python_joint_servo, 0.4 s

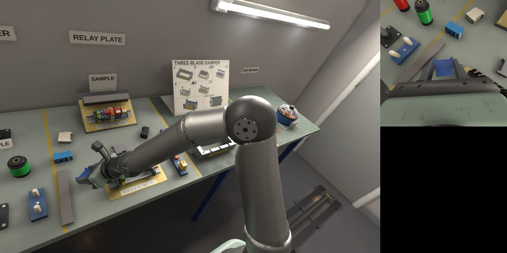R joints -12 30 20 119 -7 -12 -8, 541 315 47, 53 47 -71, 66 -75 -1, 49. Torso joints 475. Camera 95 368 696, 54 -55 -64, -51 -82 26
arm.servo_j([-0.203, 0.525, 0.355, 2.086, -0.130, -0.205, -0.139])
arm.gripper.move(0.049)
torso.move(0.475)

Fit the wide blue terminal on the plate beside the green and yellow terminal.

arm.servo_j([0.205, 0.449, 0.761, 2.067, -0.075, 0.040, 0.067])
arm.gripper.move(0.040)
